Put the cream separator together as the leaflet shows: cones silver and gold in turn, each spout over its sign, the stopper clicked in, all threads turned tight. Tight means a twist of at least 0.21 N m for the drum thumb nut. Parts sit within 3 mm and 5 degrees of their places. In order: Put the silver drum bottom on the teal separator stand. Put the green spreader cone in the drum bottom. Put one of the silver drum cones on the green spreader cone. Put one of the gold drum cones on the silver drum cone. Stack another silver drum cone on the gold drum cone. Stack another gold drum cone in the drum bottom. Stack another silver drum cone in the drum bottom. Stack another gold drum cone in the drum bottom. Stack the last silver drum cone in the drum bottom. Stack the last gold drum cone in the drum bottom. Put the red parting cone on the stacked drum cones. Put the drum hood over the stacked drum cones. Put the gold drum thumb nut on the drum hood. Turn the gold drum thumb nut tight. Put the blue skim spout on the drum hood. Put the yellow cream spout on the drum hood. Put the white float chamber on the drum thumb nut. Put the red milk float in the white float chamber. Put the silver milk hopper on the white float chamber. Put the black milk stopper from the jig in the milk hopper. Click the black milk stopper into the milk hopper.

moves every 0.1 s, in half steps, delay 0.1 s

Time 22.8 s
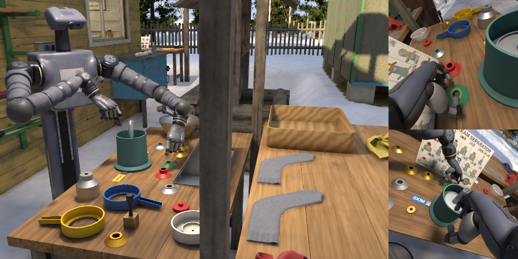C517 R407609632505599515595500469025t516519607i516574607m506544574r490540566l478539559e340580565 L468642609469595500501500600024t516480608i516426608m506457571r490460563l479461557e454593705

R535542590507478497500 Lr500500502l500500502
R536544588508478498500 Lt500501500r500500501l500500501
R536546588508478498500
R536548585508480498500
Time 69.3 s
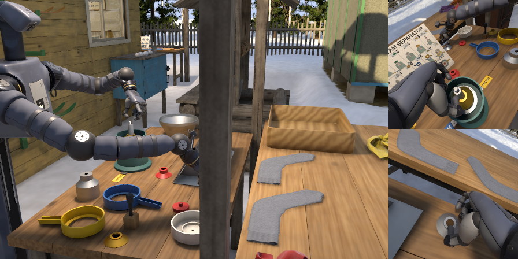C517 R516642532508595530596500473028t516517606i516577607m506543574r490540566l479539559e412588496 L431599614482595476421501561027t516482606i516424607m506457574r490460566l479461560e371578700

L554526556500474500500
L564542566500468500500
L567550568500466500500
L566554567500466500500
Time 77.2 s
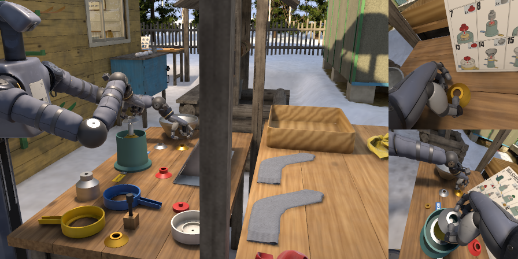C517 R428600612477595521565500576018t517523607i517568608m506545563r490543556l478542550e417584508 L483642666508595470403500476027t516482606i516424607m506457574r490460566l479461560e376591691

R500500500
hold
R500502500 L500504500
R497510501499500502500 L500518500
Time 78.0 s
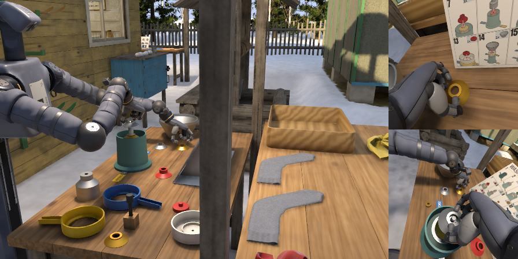C517 R428606613476595520565500576018t517523607i517568608m506545563r490543556l478542550e415587508 L482650666507595470403499476027t516482606i516424607m506457574r490460566l479461560e377593689

R498552499 L500506500
R500546500
R500534500
R500518500
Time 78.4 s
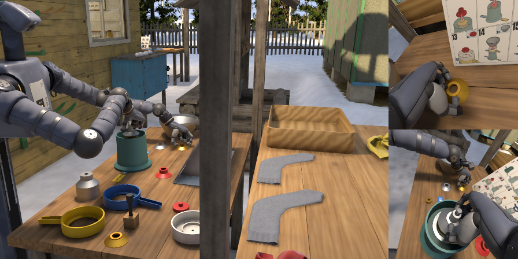C517 R427616613476595520565500576018t517523607i517568608m506545563r490543556l478542550e413592507 L482651666507595470403499476027t516482606i516424607m506457574r490460566l479461560e377594689

hold
hold
Rt499506498i501493498 Lt500496500i500504500
Rt500502499i501498499 Li500505500
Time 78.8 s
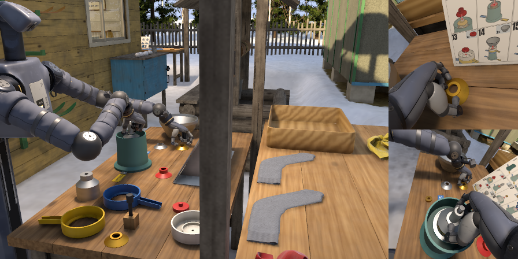C517 R427616613476595520566500576018t517523607i517568608m506545563r490543556l478542550e412593507 L482651666507595470403499476024t516481606i516426607m506457574r490460566l479461560e377594689

Rt500499500i500501500 Lt501496500
Rt500497500i500502500 Li501505500
Rt499496500i499504500 Lt501498500i501505500
Rt499495500i499505500
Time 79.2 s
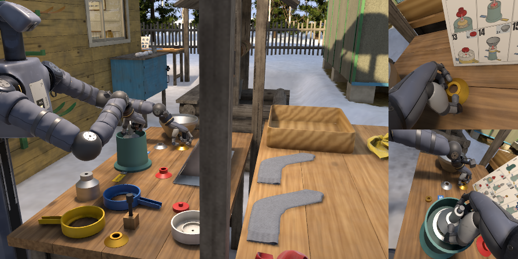C517 R427616613476595520566500576023t516520607i517571608m506545563r490543556l478542550e412593507 L482651666507595470403499476018t517477606i517432607m506457574r490460566l479461560e377594689

Ri499506500m500498504r500498504l500498504 Lt500497500i500504500
Rm500499505r500499504l501497504 Lt500498499i500502499l500500499
R500500500t501500499i500502499m500499510r500498507l500499504 Lt500495498i501505498m500500497r500500497l500500497
Rr500500504l500500502 Lt500493498i501507497
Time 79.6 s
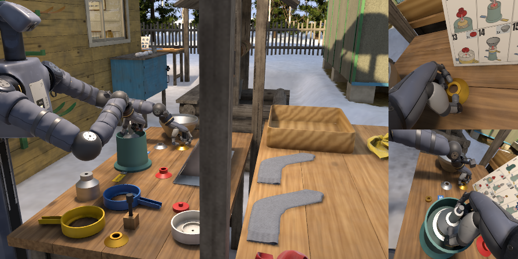C517 R427616612476595520566500576027t516518607i516576608m506544568r490541560l478540554e412593507 L482651666507595470403500476018t517477607i517432608m506457574r490460565l479461559e377594689

Rm500500507r500500503l500500502 Lt500493498m500500497r500500497
Rm500501508r500500502 Lt500492498i501509497m500500497r500500497l501499498
Rr500500502l500500502 Lt500492497m500500497l501499498
Rr500500502 Lm500500497r500500497l501499498
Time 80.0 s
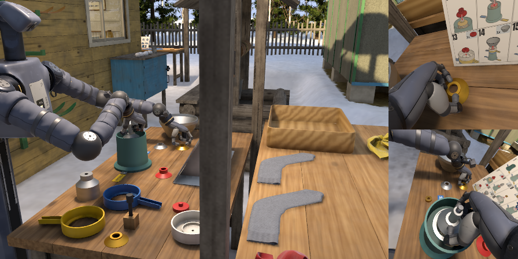C517 R428616612476595520566500576027t517518606i516576607m506544579r490541564l478540557e412593507 L482651666507595470403499476018t517477607i517432608m506457569r490460561l479460555e377594689

Rr500500502l501500502 Lm500500497r500500497l500500498
R500496500r500499501 L498496499
R500474500m500500499r500499501 L496478495500504500500m500500497r500499497l500500498
R500448500m500500498l500500501 L491454489500510500500
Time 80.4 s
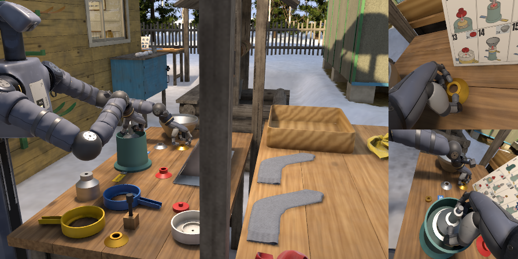C517 R428613613476595520566500576027t517518606i516576607m506545579r490540566l479540559e413592507 L482648665506595470402500478018t517477607i517432608m506457565r490459558l479460553e376593689

R499420502m499499497l500499501 L475434473500518500500
R500404500e525444513 L459424457500524500500m500499498r500499499l500499499
R498394499m500499497 L449422450500528500500
R498392499 L447424447498530499500
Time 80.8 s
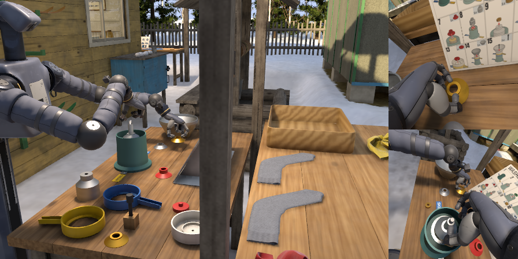C517 R428595613476595520566500576027t517518606i516576607m505544576r490540566l478539559e418581510 L474634658502595470400500493018t517477607i517431608m506456563r490458557l478459552e372587695

R500392500 L445428443498530499500m500499499r499499499l500499499
R502392501m500500499 L443430442499530502500e485468521
R500392500 L443430442499530502500
R500392500 L441430440499530502500
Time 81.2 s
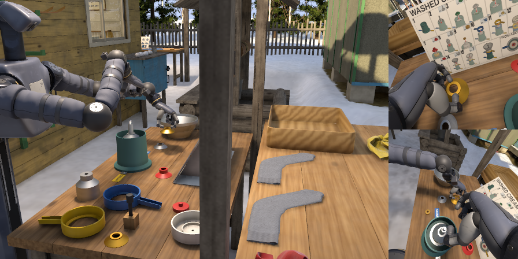C517 R428568613476595520565500576027t517518606i516576607m506543574r490540566l478539559e422567514 L460617644495595470402500518018t517477607i517431608m506455563r490458556l478458551e368581700

R500392500 L441432438499530502500
R500394500 L441434438500530500500
R500398500 L439438436500530500500
R500404500 L439438436499530502500
